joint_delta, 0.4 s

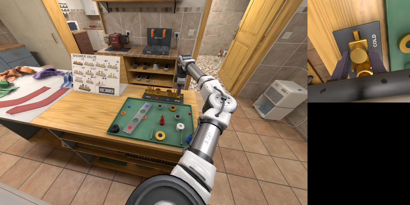R joints 29 98 -88 57 -85 96 116, 903 -2 937, 1 -1 -100, -100 -4 -1, 38. Torso joints 582. Base. Camera 251 21 1381, 72 19 -67, 25 -97 0

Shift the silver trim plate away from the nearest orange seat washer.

R500500500500500500503511 B500500500
